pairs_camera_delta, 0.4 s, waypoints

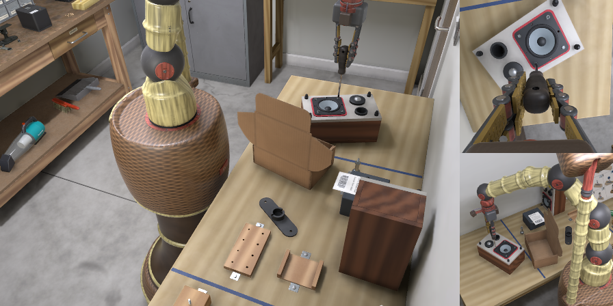R 371 -311 1319, 6 75 65, -86 -30 42, 29. Base. Camera 935, -7 -75 -66

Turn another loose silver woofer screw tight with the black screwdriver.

position x=+1 y=+6 z=+3 rotation rx=+2.6 ry=+28.6 rz=+25.0 grip=-8 | base forward=+0 left=+0 turn_left=+0.0
